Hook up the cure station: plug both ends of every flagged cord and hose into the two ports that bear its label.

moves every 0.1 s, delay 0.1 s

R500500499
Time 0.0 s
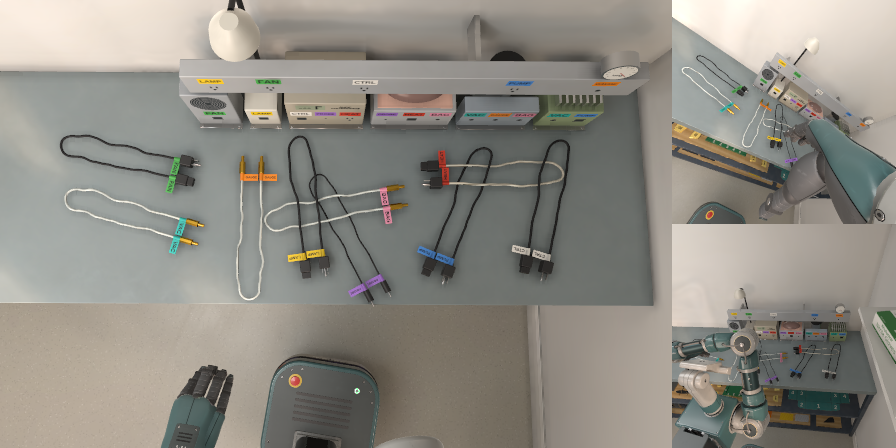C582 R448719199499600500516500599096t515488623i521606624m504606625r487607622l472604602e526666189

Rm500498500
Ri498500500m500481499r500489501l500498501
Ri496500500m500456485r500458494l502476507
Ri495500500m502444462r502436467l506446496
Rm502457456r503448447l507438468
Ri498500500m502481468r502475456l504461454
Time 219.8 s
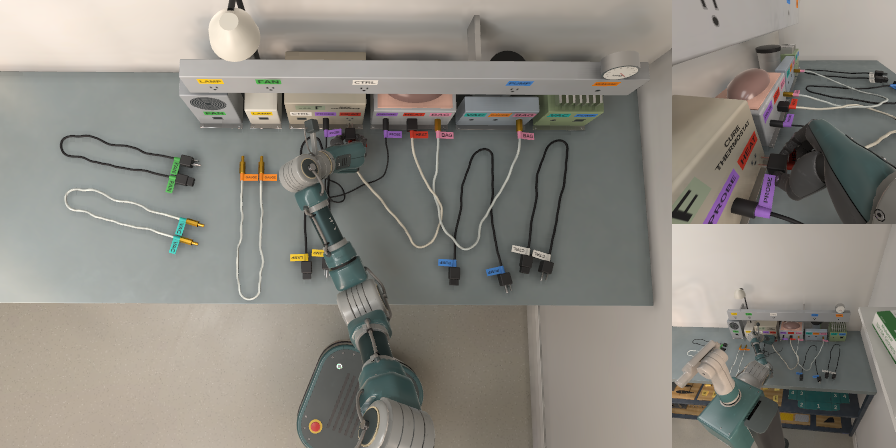C582 R511811343504577563600500493010t512529623i515564625m506545563r490543556l478542551e518787239

R500498503
R500498503
R500498504
R499498504t512532486
hold
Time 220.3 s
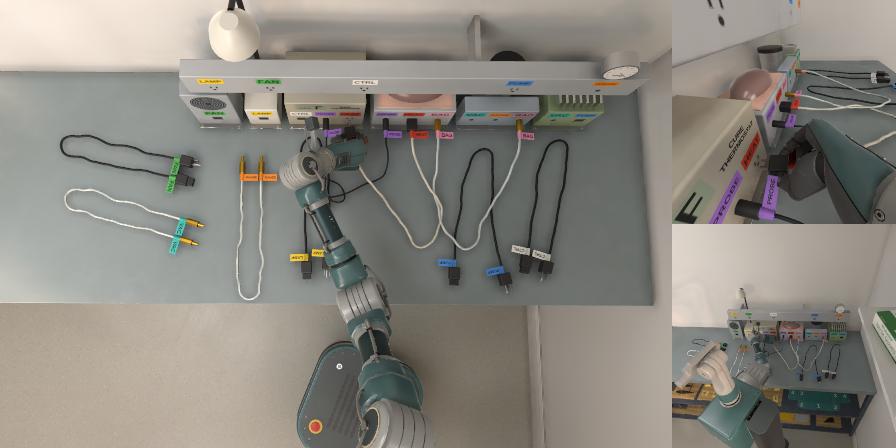C582 R511811344504577563600500493009t509530623i516564625m506545563r490543556l478542551e518786240

R500498503t515532486
hold
hold
R500498500
R500498497t516532486i506468485
R500498495
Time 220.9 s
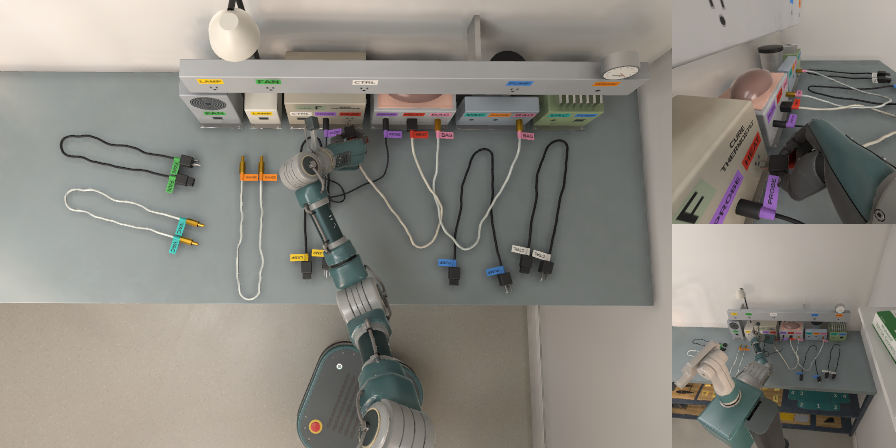C582 R511811344504577563600500493009t510530623i516564625m506545563r490543556l478542551e518786240

R500498495
R500498497
hold
Rt504532486
hold
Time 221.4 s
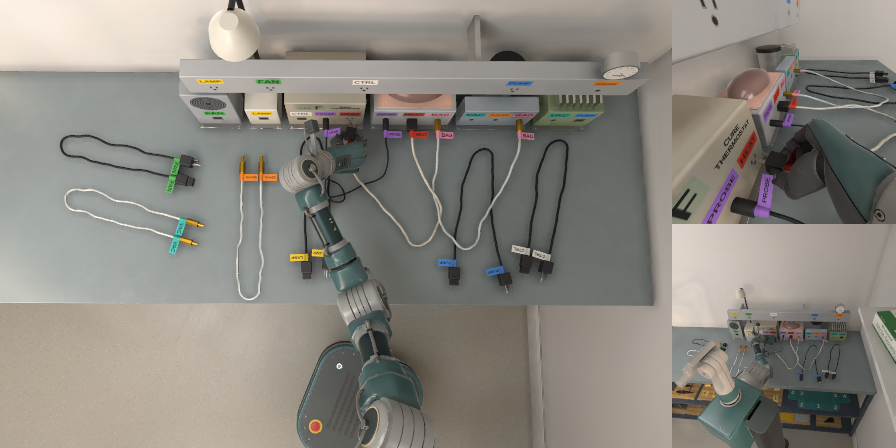C582 R511811342504577563600500493009t520530624i515564625m506545563r490543556l478542551e518788238

hold
hold
hold
R500498499500499497500t503532486i507467485
R498499499500498494500
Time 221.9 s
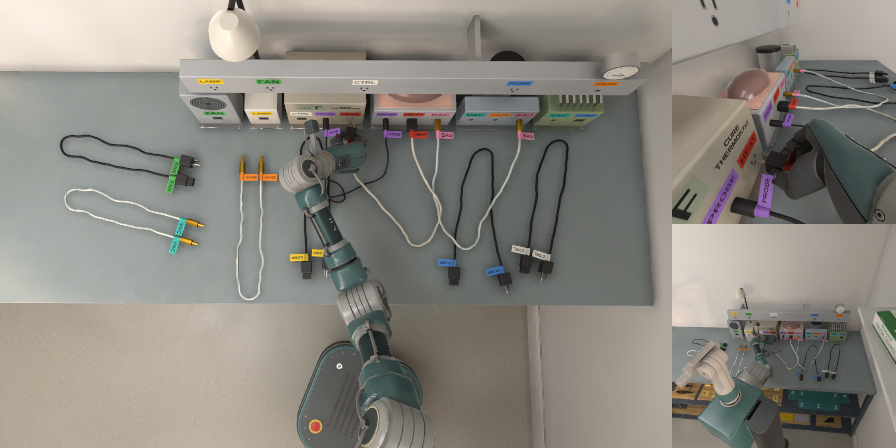C582 R511811342504577563600500493009t520530624i515564625m506545563r490543556l478542551e518787238

R498499499500497492500
R498500499500496493500t502532486
R499500499500498495500
hold
R500499498500500500500t501532486i507467484
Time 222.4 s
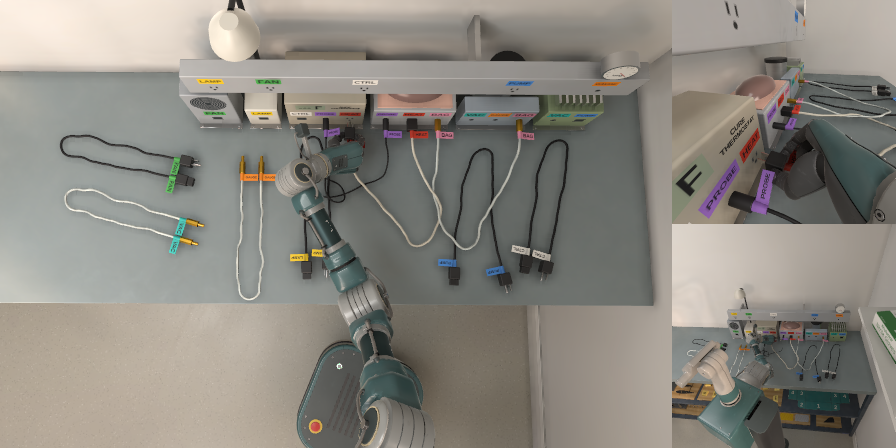C582 R511811342510576564599489498009t520530624i515564625m506545562r490543556l478542551e519788238

R500499498e503498503
hold
Rt500532486
hold
R500500500
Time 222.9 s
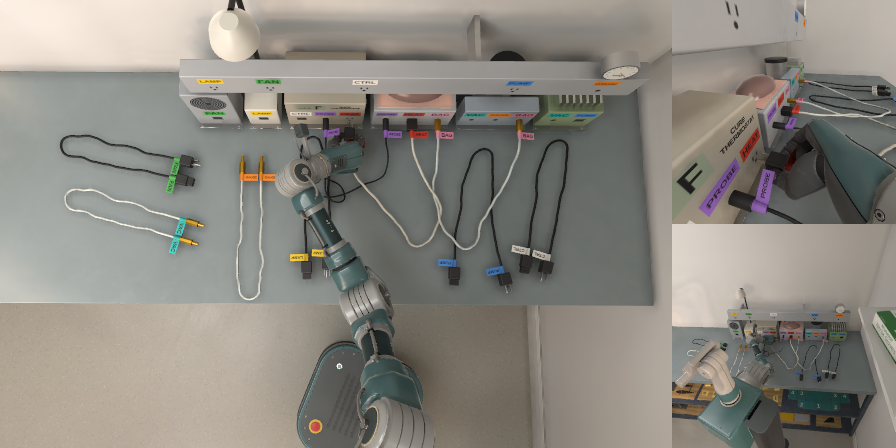C582 R510811342510576564599489498009t518530624i515564625m506545562r490543556l478542551e520787239

R500500501
R501500502500500499500
R501499502
R501499502
R500498502
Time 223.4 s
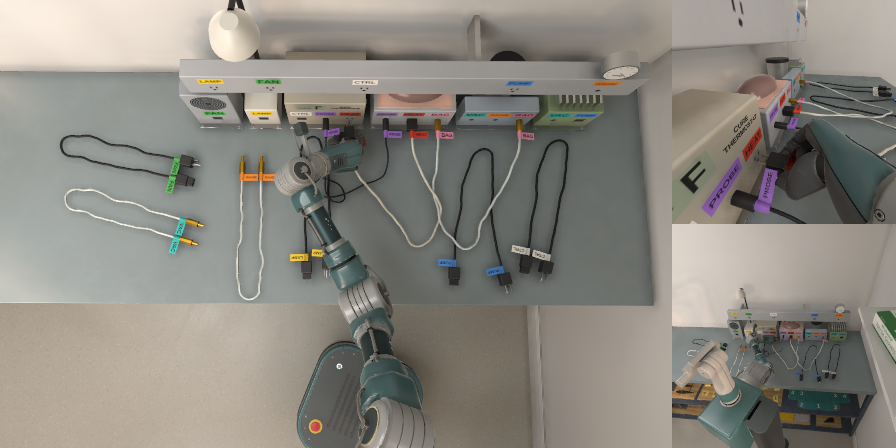C582 R510812343510577564599488498009t516530623i515564625m506545562r490543556l478542551e520787240

R500498502
R501498502
hold
hold
R500500501
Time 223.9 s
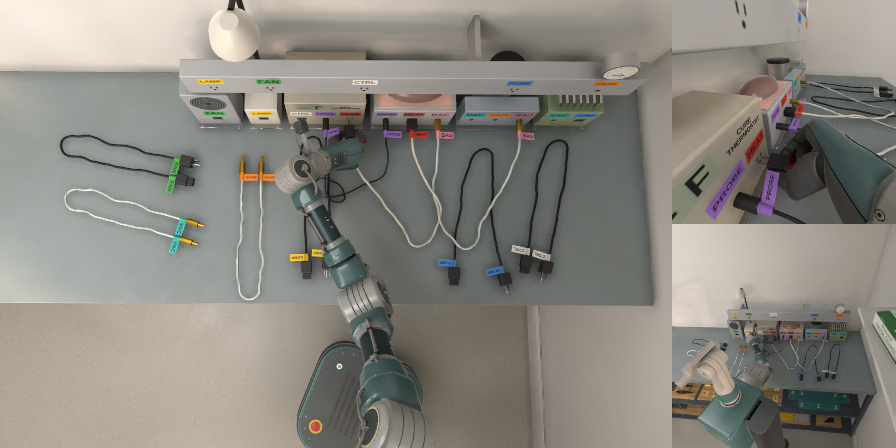C582 R511811344511576564599488498009t514530623i515564625m506545563r490543556l478542551e519786240

hold
R500500500
R500500498
R500500495
R500499493
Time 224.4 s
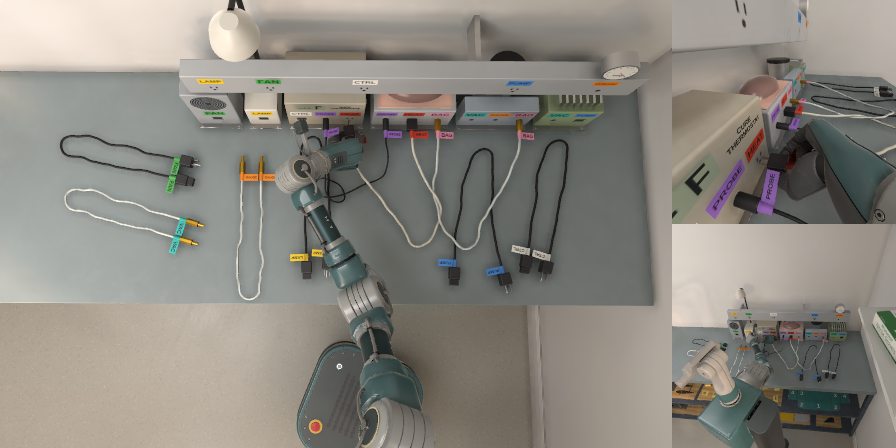C582 R510812344510576564599488498009t514530623i515564625m506545562r490543556l478542551e519786240

R501499492
hold
R501499497
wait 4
R500499498
hold
hold
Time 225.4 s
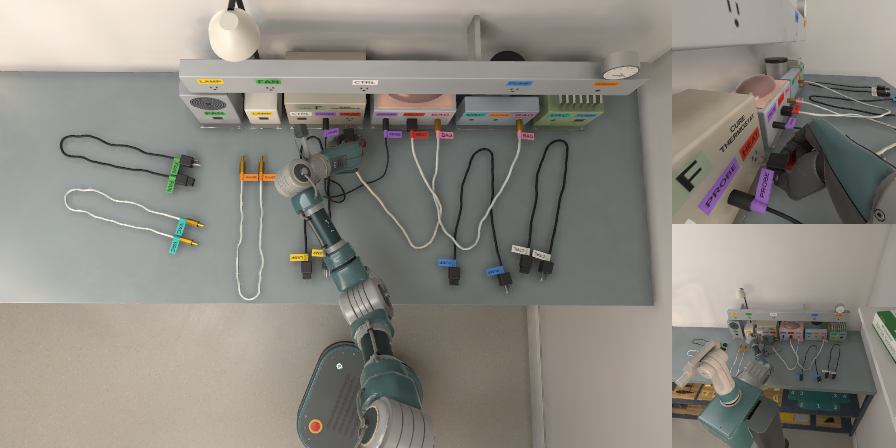C582 R510812342510576564599488498009t515530623i515564625m506545562r490543556l478542551e520787239

hold
R502498499500501503500
R503497501500502506500
R503496502500502507500
R503497501500501507500
R502498501
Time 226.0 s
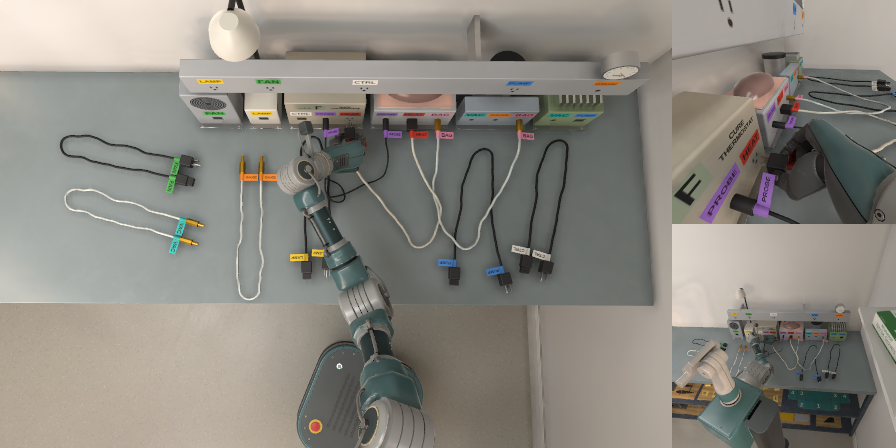C582 R511811343506577563600495496009t515530623i515564625m506545562r490543556l478542551e520787239

R501499501
R500498502
R500498502
R501499502500501500500
R501499502
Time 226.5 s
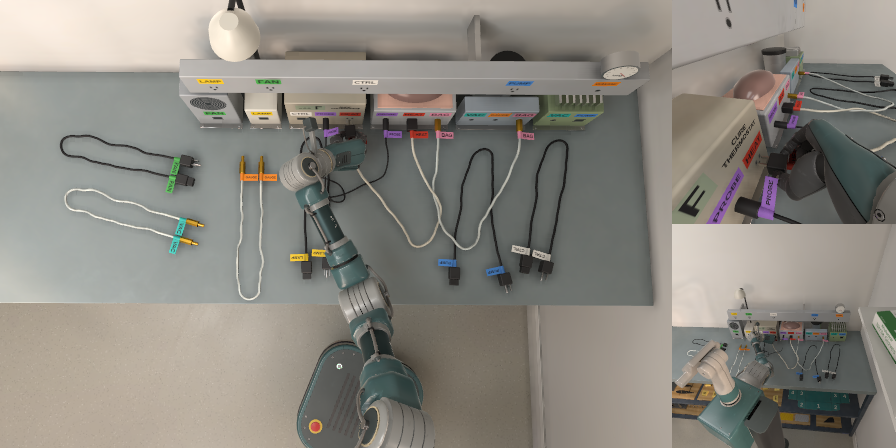C582 R511811344504577563600498496009t514530623i515564625m506545563r490543556l478542551e519787240

hold
hold
hold
R500499498
R500499496t507531487
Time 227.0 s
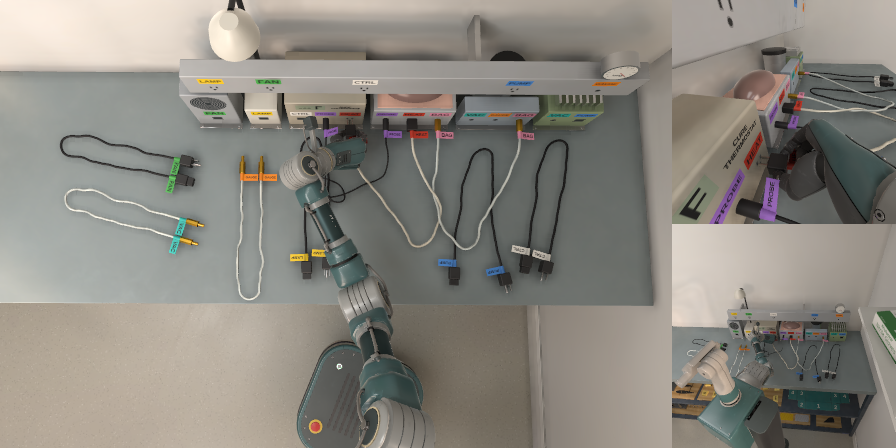C582 R511811345504577563600498496009t513530623i515564625m506545563r490543556l478542551e519786240

R501499496
hold
R502498499
R501499500
R500499501
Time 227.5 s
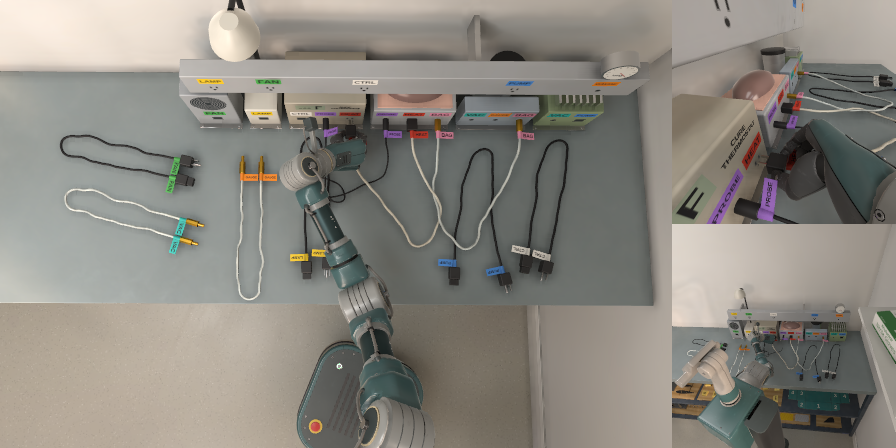C582 R511811344504577563600498495010t516530624i515564625m506545562r490543556l478542551e519787240

R500499502
hold
hold
hold
R501498497
R501498495
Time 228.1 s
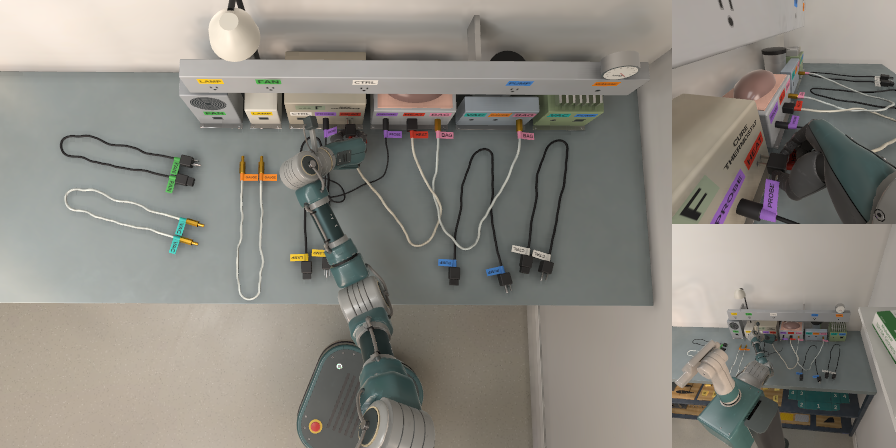C582 R511811345504577563600498496010t515530623i515564625m506545562r490543556l478542551e519786240

hold
R500499497
R500500499t503531487i507466483
R500500501
R500499502
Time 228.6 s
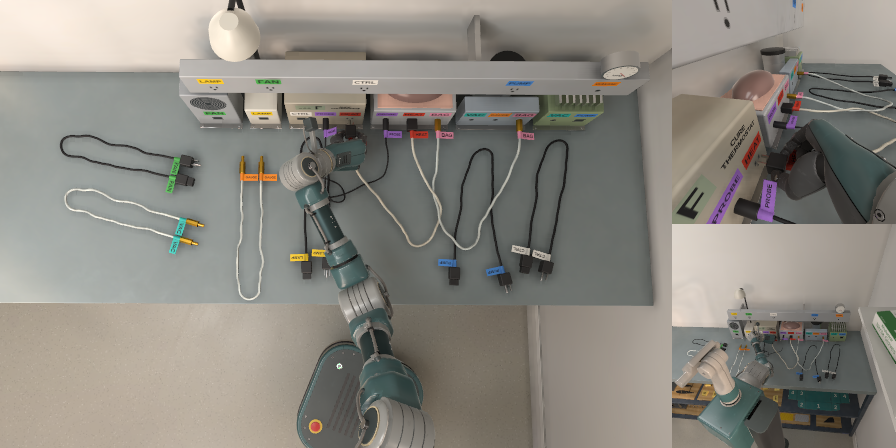C582 R511811344504577563600498495010t516529624i515564625m506545562r490543556l478542551e519786240

R500498501
R500498500
hold
hold
R500498497
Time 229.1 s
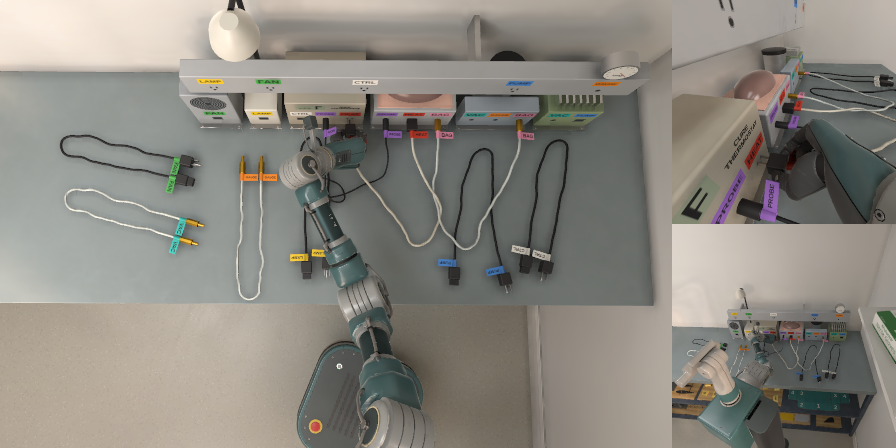C582 R511811345504577563600498495010t515529624i515564625m506545562r490543556l478542551e519786240

R499497494
R500498492
R501499493
R501499495
hold
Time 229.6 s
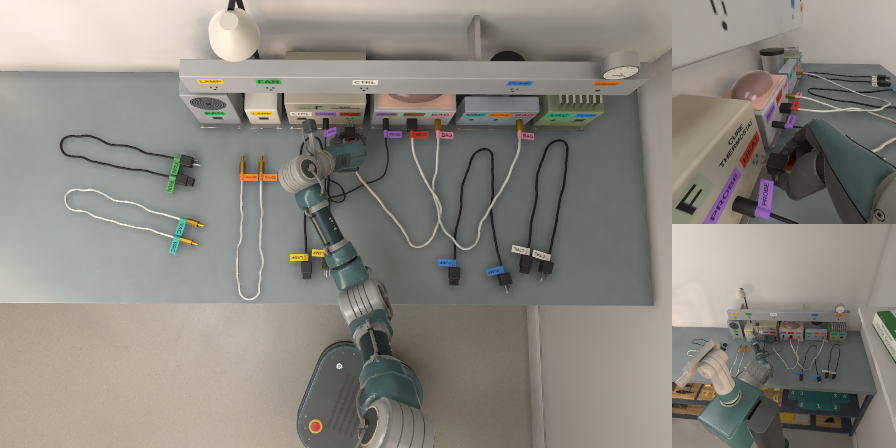C582 R511810343504577563600498495010t515529624i515564625m506545562r490543556l478542551e519787239

hold
hold
R501501500
R501502502
R501501503
R501499502
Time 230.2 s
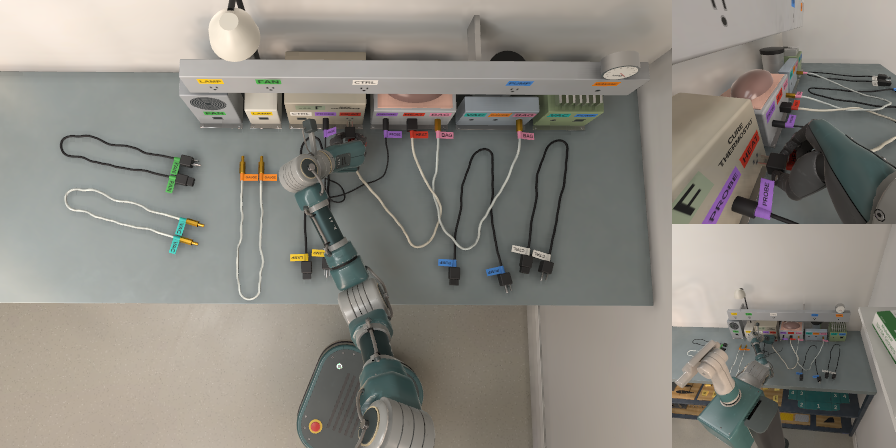C582 R511811343504577563600498495010t515529624i515564625m506545562r490543556l478542551e519787239

R501499501
R501498501
R500498501
R500498502
hold
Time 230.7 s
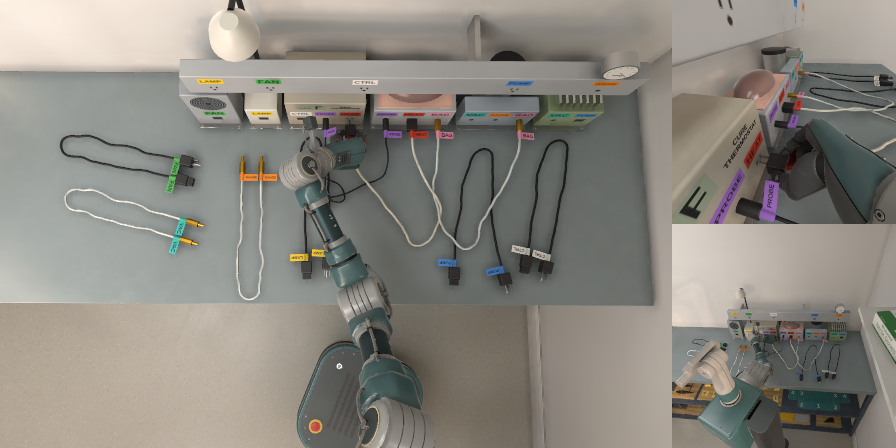C582 R511811345504578563600498495010t515529624i515564625m506545562r490543556l478542551e519786240

hold
hold
R499500501500501501500
R498500502500502501500
R497499505500502500500
